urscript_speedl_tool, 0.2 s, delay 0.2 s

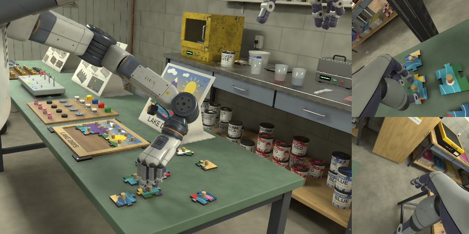R 206 9 629, 0 100 0, 97 0 26, 96, tips 15 -12 123, 21 106 124, 4 106 125, -13 107 122, -28 104 102. L -35 453 809, 0 100 0, 64 0 77, 11, tips 15 -28 124, 15 -64 126, 6 -44 74, -10 -40 66, -22 -39 59. Camera 478, 2 31 95, 100 -7 0

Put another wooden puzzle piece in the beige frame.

speedl(in_tool([0.000, 0.000, 0.000, 0.00, 0.00, 0.00]), a=5) # right
rq_move(0) # right
set_thumb([0.000, 0.000, 0.000]) # right
set_index([0.000, 0.000, 0.000]) # right
set_middle([0.000, 0.000, 0.000]) # right
set_ring([0.000, 0.000, 0.000]) # right
set_little([0.000, 0.000, 0.000]) # right
speedl(in_tool([0.000, 0.000, 0.000, 0.00, 0.00, 0.00]), a=5) # left
rq_move(255) # left
set_thumb([-0.002, -0.013, 0.000]) # left
set_index([0.000, 0.017, 0.001]) # left
set_middle([0.000, 0.000, 0.000]) # left
set_ring([0.000, 0.000, 0.000]) # left
set_little([0.000, 0.000, 0.000]) # left
